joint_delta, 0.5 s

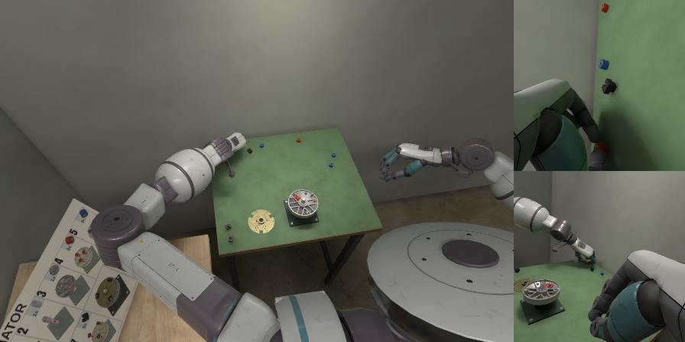R joints 51 76 -21 126 108 -46 -3, 565 -222 185, -8 50 -86, 75 60 28, 0, tips 21 51 153, 30 65 155, 6 64 154. L joints 112 53 -103 91 47 -28 2, 900 293 11, 49 31 -81, -59 81 -5, 3, tips 24 -40 133, 27 -73 136, 9 -54 89. Torso joints 427. Base. Camera 45 285 1029, 58 -8 -81, -13 -99 0

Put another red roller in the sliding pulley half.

R498500499499500501499500t501503499i500497499m501499499 L539501482506621483476497t501495498i501504498m500500495 T501 B500500500
